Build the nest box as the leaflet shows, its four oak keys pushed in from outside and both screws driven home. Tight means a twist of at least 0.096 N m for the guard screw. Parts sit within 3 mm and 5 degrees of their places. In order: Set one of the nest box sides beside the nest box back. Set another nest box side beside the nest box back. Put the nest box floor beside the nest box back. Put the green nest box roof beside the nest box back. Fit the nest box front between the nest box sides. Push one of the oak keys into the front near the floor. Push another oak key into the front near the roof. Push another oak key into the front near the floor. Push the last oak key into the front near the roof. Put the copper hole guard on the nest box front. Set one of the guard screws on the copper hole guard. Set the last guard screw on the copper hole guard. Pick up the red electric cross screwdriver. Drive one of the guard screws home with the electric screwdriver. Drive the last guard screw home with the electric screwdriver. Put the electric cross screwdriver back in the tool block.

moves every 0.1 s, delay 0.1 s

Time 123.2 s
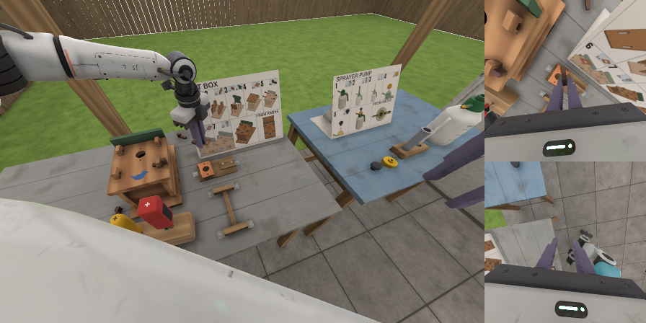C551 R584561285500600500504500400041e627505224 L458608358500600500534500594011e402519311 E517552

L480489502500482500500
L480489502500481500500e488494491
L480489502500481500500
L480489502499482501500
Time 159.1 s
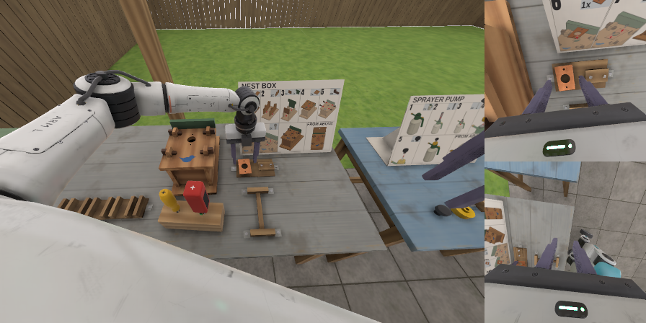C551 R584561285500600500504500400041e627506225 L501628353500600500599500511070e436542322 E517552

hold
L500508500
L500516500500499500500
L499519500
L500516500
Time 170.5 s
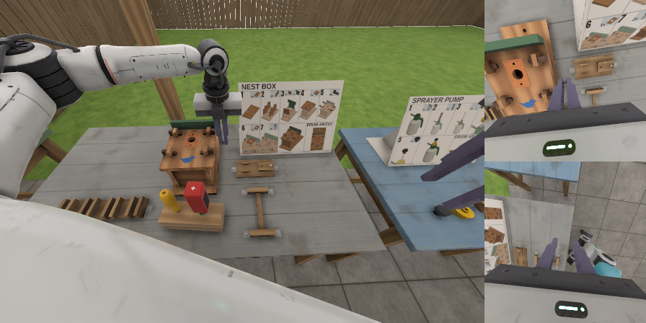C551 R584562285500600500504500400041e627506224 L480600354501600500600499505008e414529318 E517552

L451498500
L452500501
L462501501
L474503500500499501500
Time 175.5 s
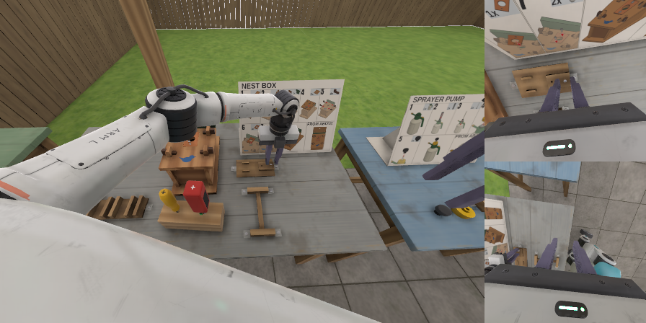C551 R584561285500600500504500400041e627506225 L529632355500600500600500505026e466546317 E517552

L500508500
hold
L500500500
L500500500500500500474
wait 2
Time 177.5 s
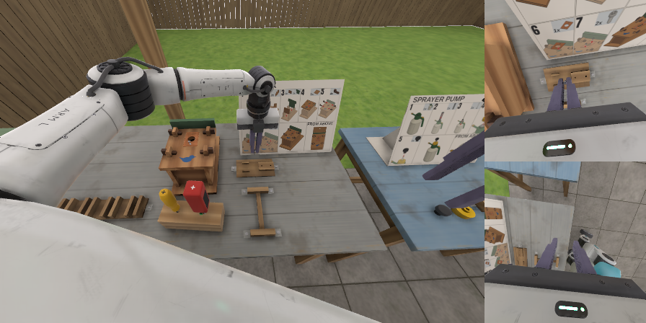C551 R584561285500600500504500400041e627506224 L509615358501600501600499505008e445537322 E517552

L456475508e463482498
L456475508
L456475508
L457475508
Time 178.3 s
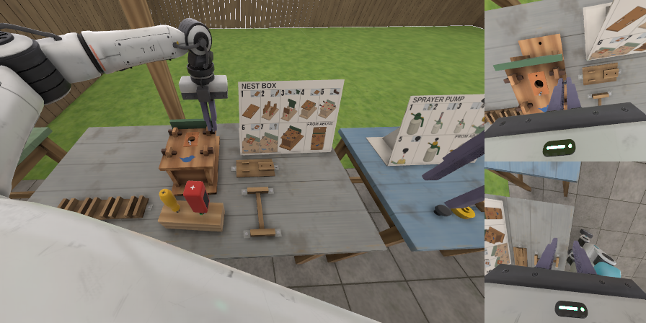C551 R584561285500600500504500400041e627506225 L467593365501600501600499505008e410526316 E517552

L456511508
L465515507
L477511505
L489506502
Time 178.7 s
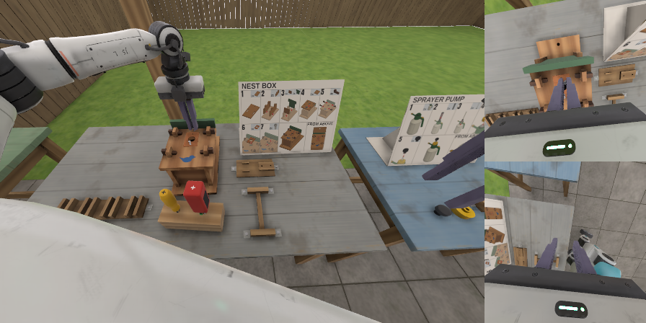C551 R585561285500600500504500400041e627506224 L452598368501600500600499505008e402529312 E517552

hold
hold
hold
hold
L500504500500499500500
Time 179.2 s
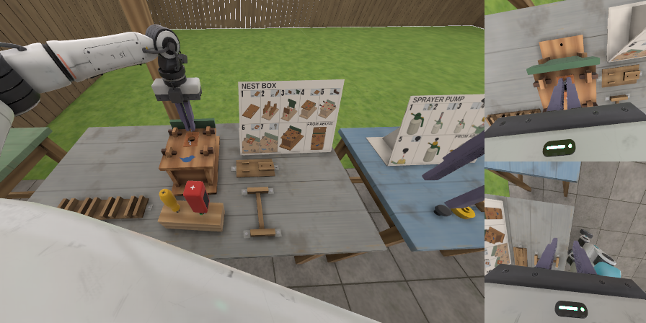C551 R584561285500600500504500400041e627506225 L451598368500600500600500505008e401529312 E517552

L500508500
L500508500
L501505500
L500503500
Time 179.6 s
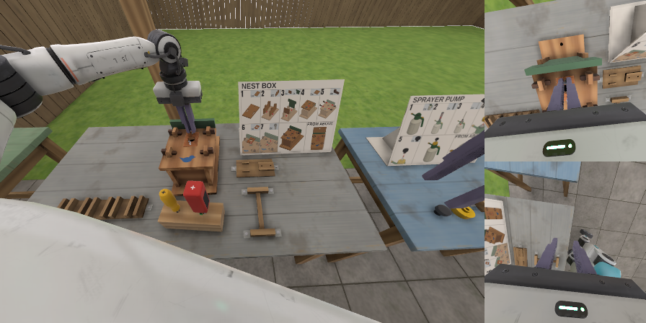C551 R584561285500600500504500400041e627506224 L451601368500600500600500506008e401530312 E517552

L500503500
L500502500499500500500
hold
hold
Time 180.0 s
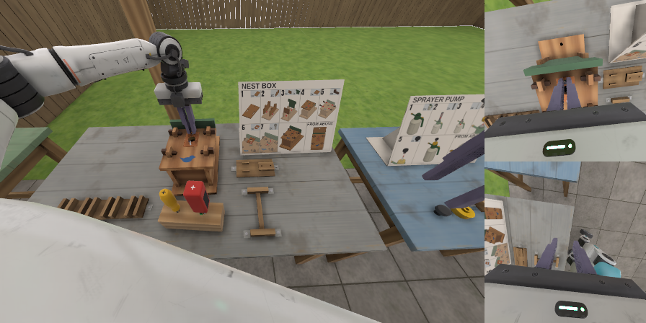C551 R584561285500600500504500400041e627506225 L451602368500600500600500506008e401530312 E517552

L500501500500500500514
hold
hold
hold
hold
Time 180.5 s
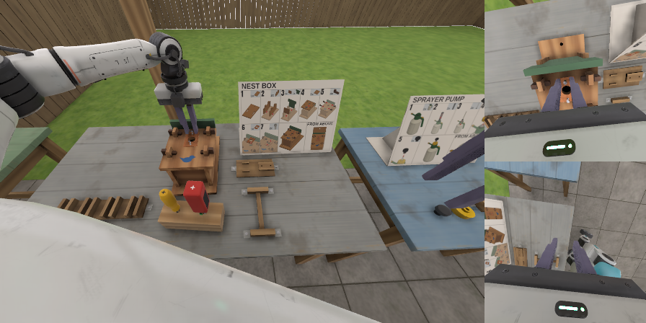C551 R584561285500600500504500400041e627506225 L451602368500600500600500506022e401530312 E517552

hold
L500491500
L500483499500500500540
L502477492500500500540
L505476483500501500540
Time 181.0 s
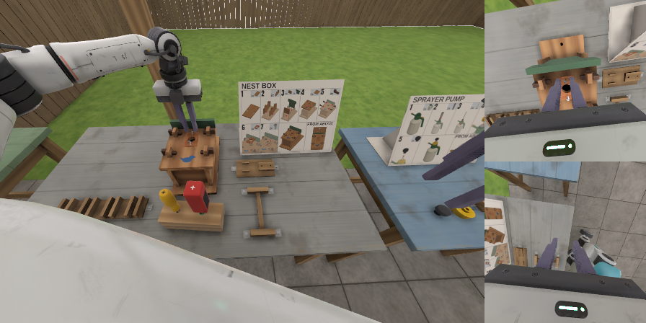C551 R584561285500600500504500400041e627506224 L451598368500600500600500506022e401529312 E517552

L508481470500501500540
L510486459500502500520e486492490
L512488454499502500500e487492490
L513489452499502500500
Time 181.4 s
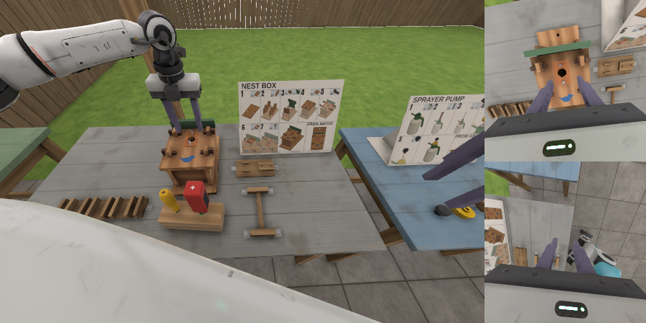C551 R585561285500600500503500400041e627506225 L455589353500600501600500504070e395524307 E517552

L513489452499502500500
L512489453499502500500
L512489453498502500500
L513488453498502499500
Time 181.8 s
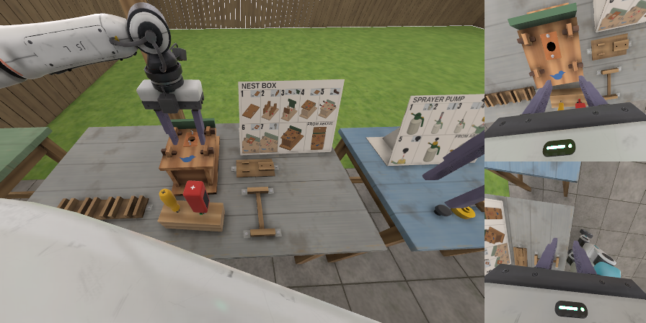C551 R584561285500600500504500400041e627506225 L461584333499600501600501501070e391523304 E517552

L513488452499502499500
L513489452499502500500e504490501
L513491452498503500500e508488503
L513493454e510490505
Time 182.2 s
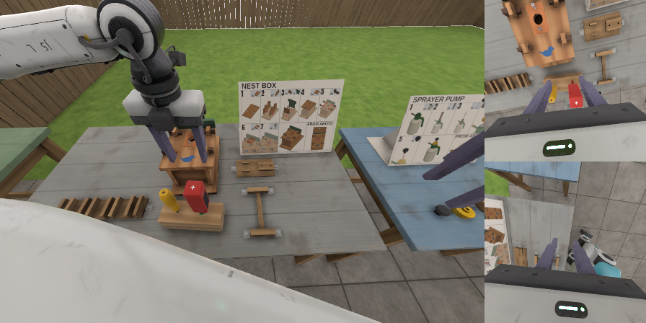C551 R584561285500600500504500400041e627506225 L466579312500600500600500497070e392519304 E517552

L510497464499502500500e509491505
L507499476
L504500487
hold
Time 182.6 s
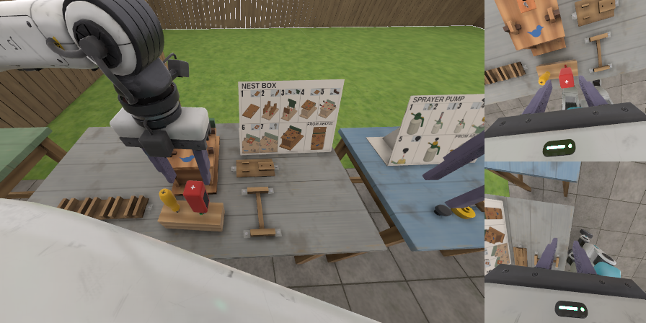C551 R584561285500600500504500400041e627506225 L470578298500600500600500495070e396516306 E517552

hold
hold
L501510500
L501522500
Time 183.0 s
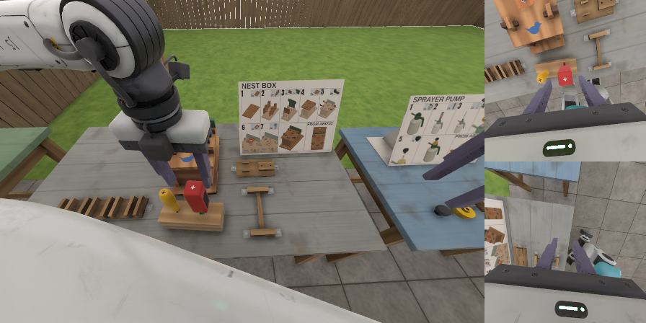C551 R584561285500600500504500400041e627506225 L470578298500600500600500495070e396517306 E517552

L500533500
L500540500
L500544500500501499500
L500542500
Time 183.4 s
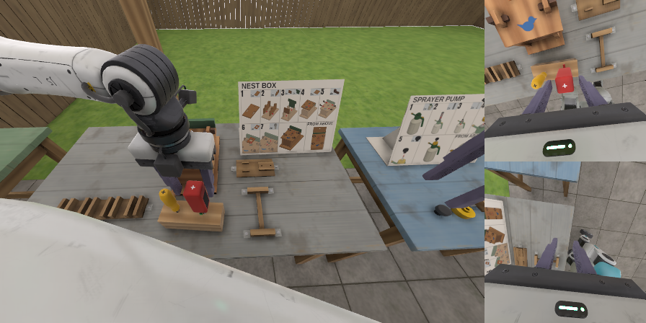C551 R584561285500600500504500400041e627506225 L470594298500600499600500495070e396525308 E517552

L500533500
L500522500
L500511500500500500500
hold
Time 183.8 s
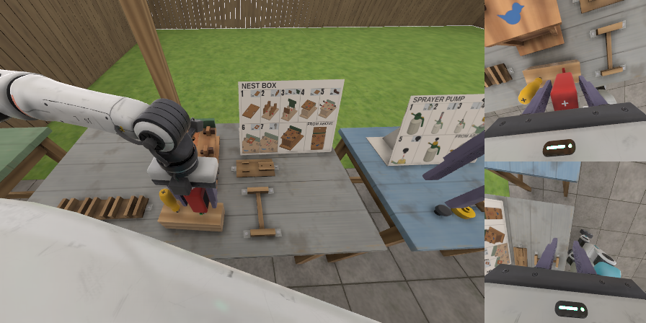C551 R584561285500600500504500400041e627506225 L470607298500600499600500494070e396530308 E517552

hold
L500500500500500500460
L500500500500500500460
L500500500500500500460
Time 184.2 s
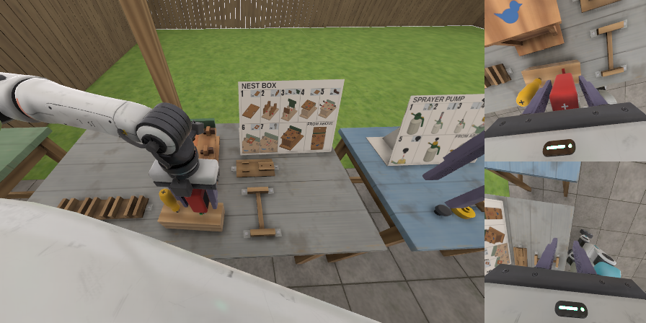C551 R584561285500600500504500400041e627506225 L470607298500600499600500494055e396530308 E517552

L500500500500500500460
L500500500500500500490
L500500500500500500490
L500500500500500499490
hold
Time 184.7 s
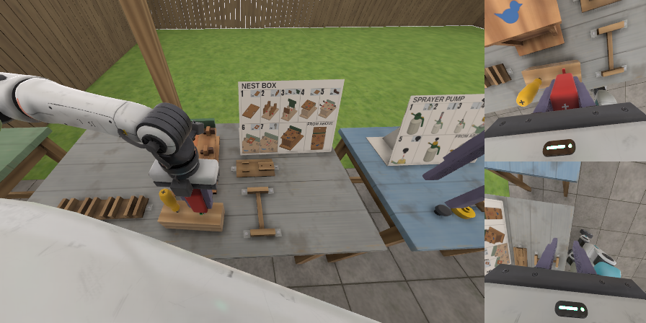C551 R584561285500600500504500400041e627506225 L470607298500600499600500494042e396531308 E517552

L500500500500500500500
L501500500
hold
hold
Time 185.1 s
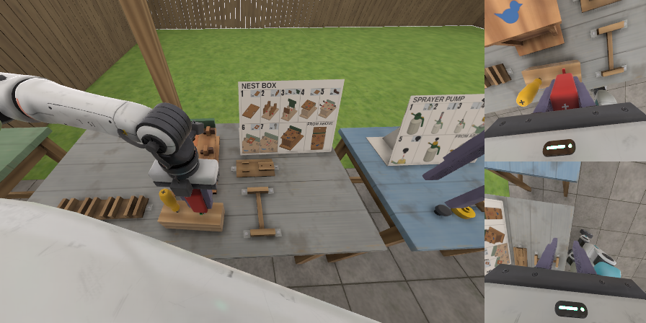C551 R584561285500600500504500400041e627506225 L470607298500600499600500494042e396530309 E517552

hold
L500490500e497491498
L500478500
L501466500
L500460501
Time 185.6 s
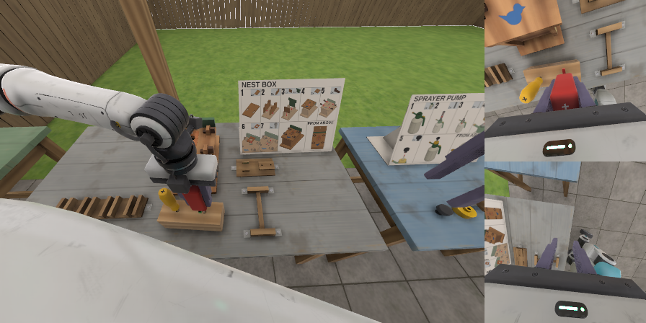C551 R584559285500600500504500400041e627505224 L470600298500600499600500494042e396525308 E517552

L499459504500500499500
L497461509
L493467523501499500500
L488472538500497500500
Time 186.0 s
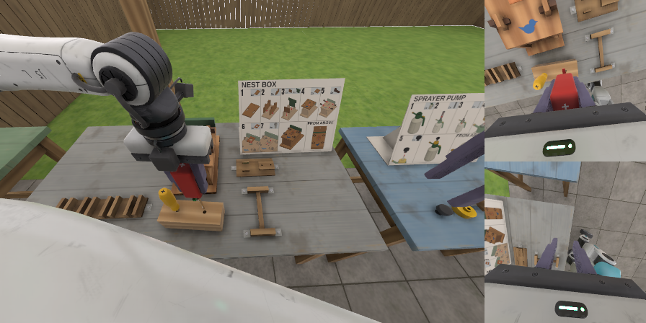C551 R584560285500600500504500400041e627505225 L469583301501600499600499494042e393519304 E517552

L486474544500497500500e492494493
L486474545500497501500e497492497
L486475545501497501500
L485477546501497501500
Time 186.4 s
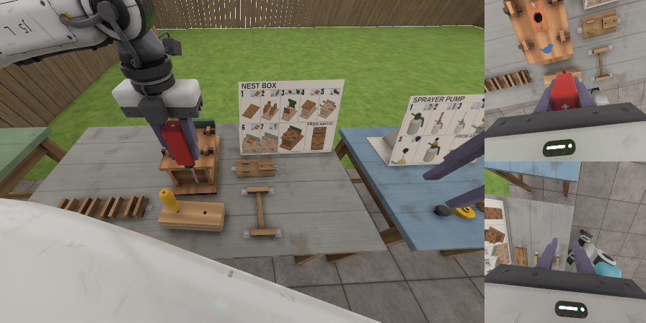C551 R584561285500600500504500400041e627506225 L463572320501600498600499499042e391518303 E517552

L484483549501497501500
L484489550501497500500
L484492551501497500500
L485494548501498501500
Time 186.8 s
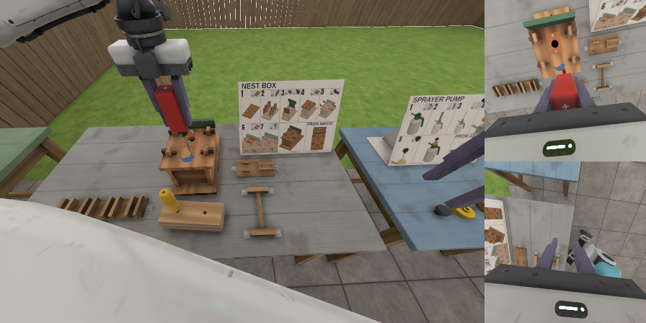C551 R584561285500600500504500400041e627506224 L457566338501600498600499503042e393518304 E517552

L489502535501498501500
L495509519
L498507508
hold
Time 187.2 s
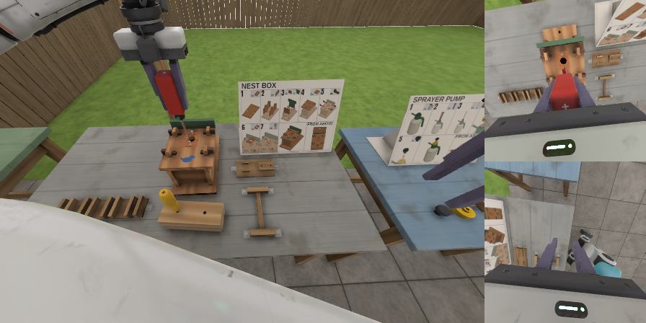C551 R584561285500600500504500400041e627506224 L452567353501600498600499506042e396518307 E517552

L501499500
hold
hold
hold
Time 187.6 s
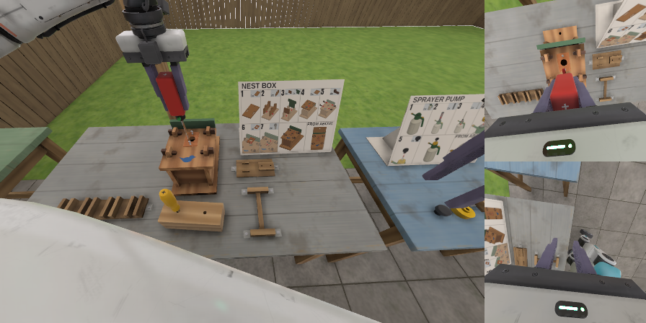C551 R584561285500600500504500400041e627506224 L452567354501600499600499506042e396518307 E517552

L500501500
L500503500501500501500
L500505500
L501507500
L500508500
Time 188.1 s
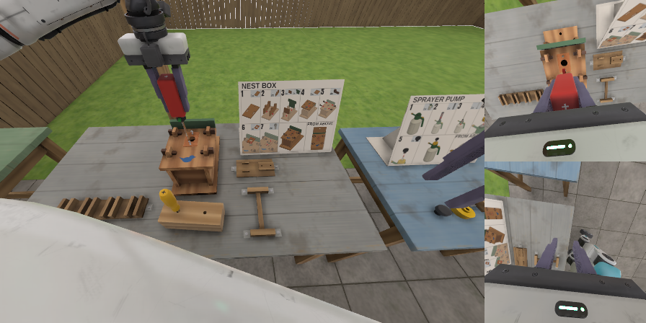C551 R584561285500600500504500400041e627506224 L452569354500600500600500506042e396519307 E517552

L500506500
L500505500
hold
L500506501
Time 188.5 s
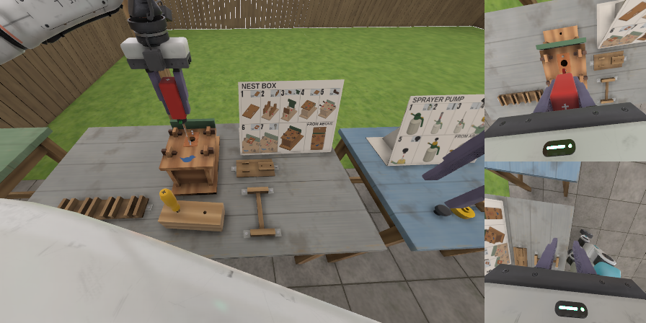C551 R584561285500600500504500400041e627506225 L452570354500600500600500506042e396520307 E517552

hold
L500506500
L500506500
hold
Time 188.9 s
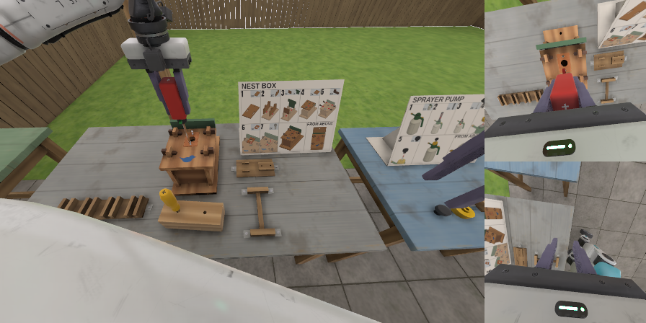C551 R584561285500600500504500400041e627506225 L452570354499600500600501506042e396520307 E517552

L500506501
hold
L500506500
L500506500
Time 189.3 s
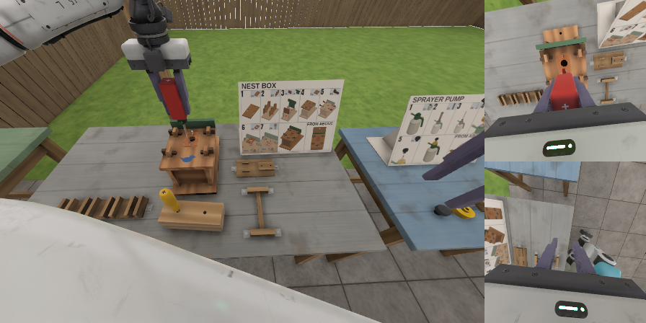C551 R584561285500600500504500400041e627506225 L452571354500600500600500506042e396520307 E517552

hold
L500506501
L500506501
L500507500
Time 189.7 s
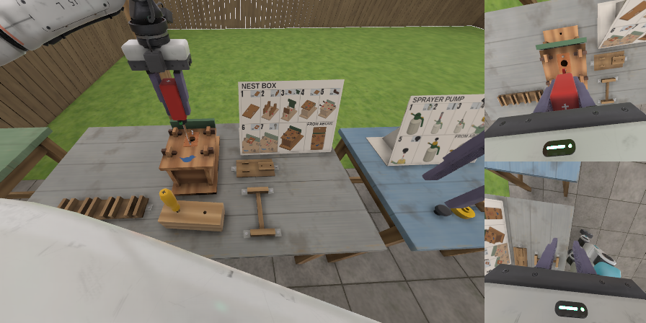C551 R584561285500600500504500400041e627506225 L452571354499600500600501506042e396520307 E517552

hold
hold
L500506501
L500506501
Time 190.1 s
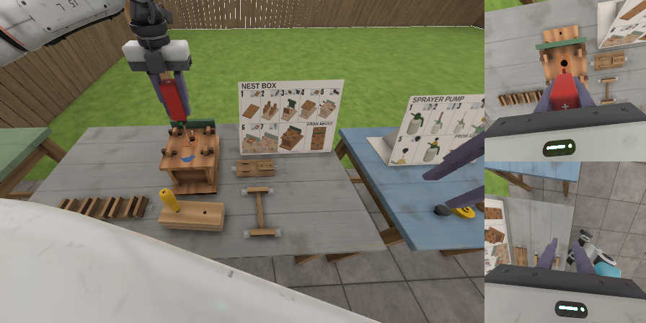C551 R584561285500600500504500400041e627506225 L452572354499600500600501506042e396520307 E517552

hold
L500506500
L500507500
hold
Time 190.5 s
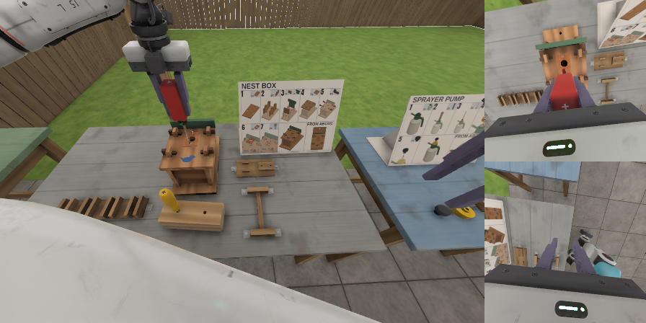C551 R584561285500600500504500400041e627506225 L452572354500600500600500506042e396520307 E517552

hold
L500507501
hold
hold
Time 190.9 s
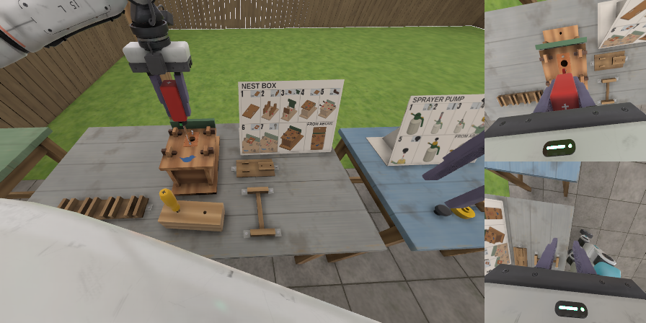C551 R584561285500600500504500400041e627506225 L452572354499600500600501506042e396520307 E517552

hold
L500507500
hold
hold
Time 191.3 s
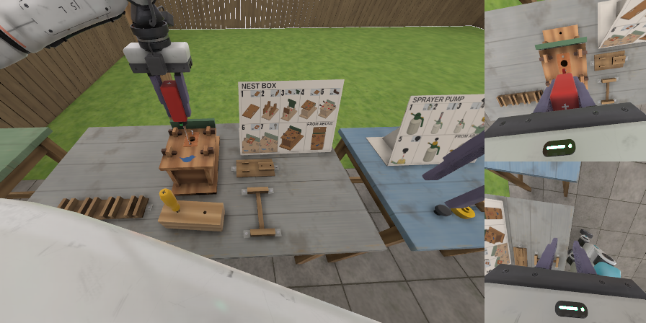C551 R584561285500600500504500400041e627506225 L452573354499600500600501506042e396521307 E517552

L500507501
hold
hold
hold
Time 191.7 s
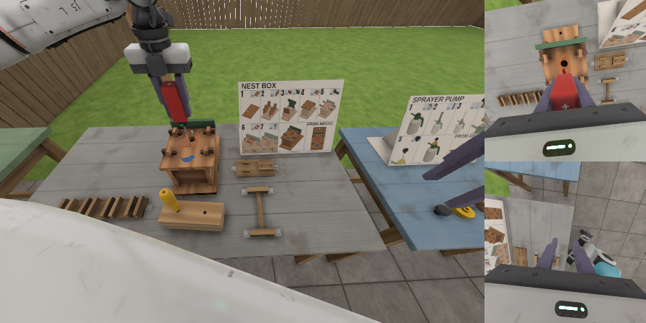C551 R584561285500600500504500400041e627506225 L452573354499600500600501507042e396521307 E517552

L500507500
hold
hold
hold
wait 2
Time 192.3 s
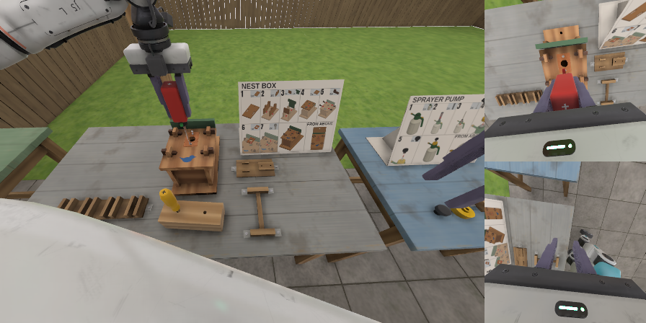C551 R584561285500600500504500400041e627506225 L452573354499600500600501508042e396521307 E517552

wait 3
L500506500500501500500
L500504500500500500500
L500502500
L500500500
L500498500
L500496500
L500494500
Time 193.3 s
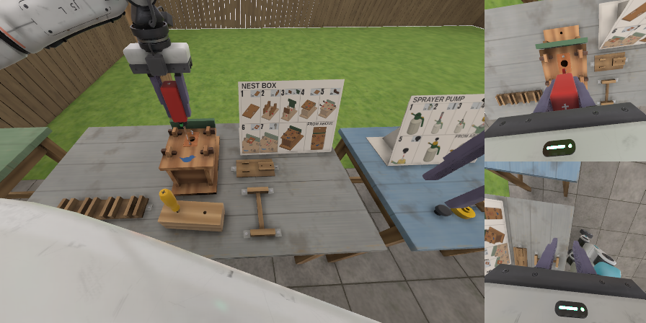C551 R584561285500600500504500400041e627506224 L452573354499600500600501508042e396520307 E517552

L500492500
L500488500
L500487501
L499488510
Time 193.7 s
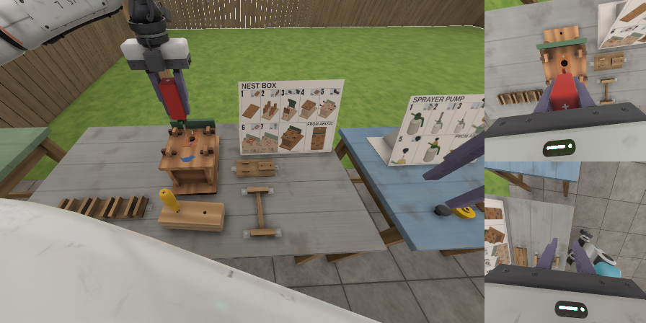C551 R584561285500600500504500400041e627506225 L452569354500600500600500508042e396519307 E517552

L499492520
L499496526500501500500
L499499527
L499501521500501500500
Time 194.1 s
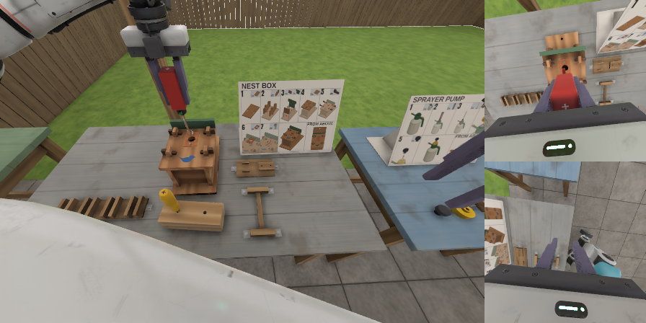C551 R584561285500600500504500400041e627506224 L451566361500600499600500507042e401518310 E517552

L499502513
L499501506
L500500502
hold
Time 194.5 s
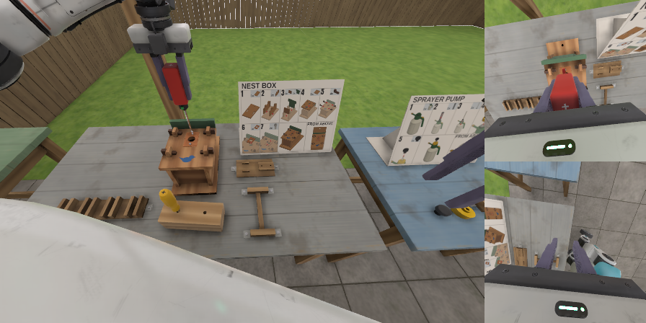C551 R584561285500600500504500400041e627506224 L451567368500600499600500506042e405518312 E517552

hold
hold
L500502500
L500504500500501500500
L500507500
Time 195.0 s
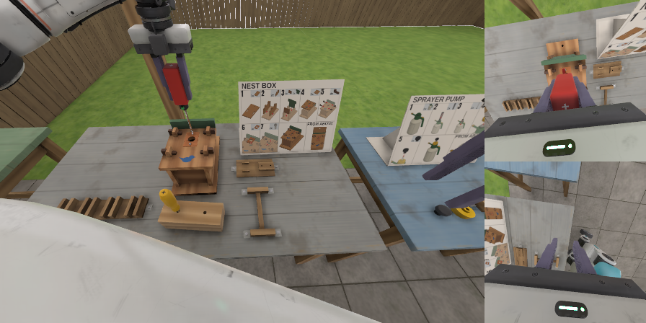C551 R584561285500600500504500400041e627506224 L451568368500600499600500506042e405518312 E517552

L500508500
L500506499
L500506500
L500507500
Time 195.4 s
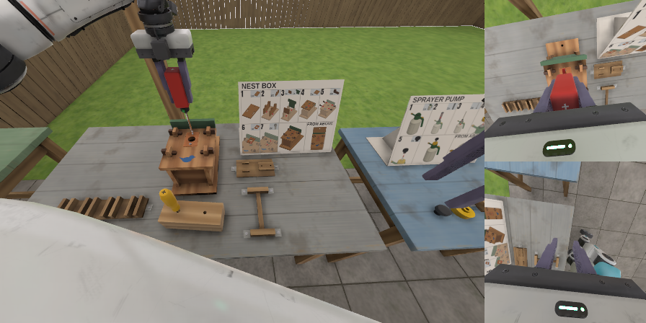C551 R584561285500600500504500400041e627506225 L451570368500600500600500505042e404519312 E517552

hold
hold
L499507501
hold
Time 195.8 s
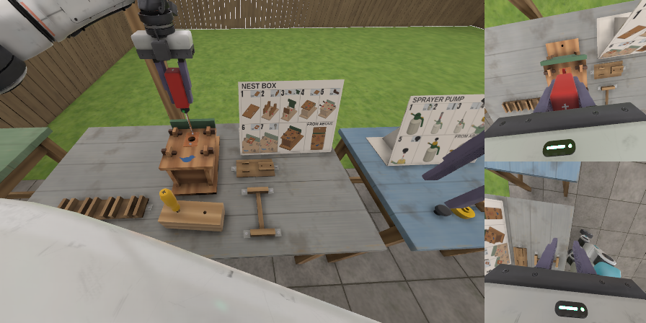C551 R584561285500600500504500400041e627506225 L451570368499600500600501505042e404519312 E517552

L500507500
L500507500
hold
hold
